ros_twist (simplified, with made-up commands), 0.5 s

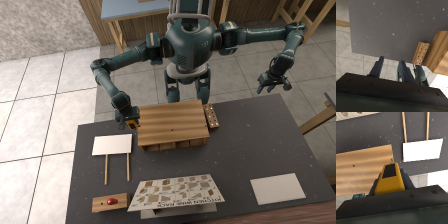R 451 -375 301, 2 -1 -100, 5 -100 1, 42. L 378 336 318, 0 0 -100, 0 -100 0, 44. Base. Camera 862 -168 1105, -49 -2 -87, 11 99 -8

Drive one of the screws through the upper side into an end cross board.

right_twist: {linear: {x: 0.001, y: 0.000, z: -0.004}, angular: {x: 0.00, y: 0.00, z: 0.00}}
right_gripper: {position: 0.032}
left_twist: {linear: {x: 0.000, y: 0.000, z: 0.000}, angular: {x: 0.00, y: 0.00, z: 0.00}}
left_gripper: {position: 0.044}
cmd_vel: {linear: {x: 0.000, y: 0.000}, angular: {z: 0.000}}
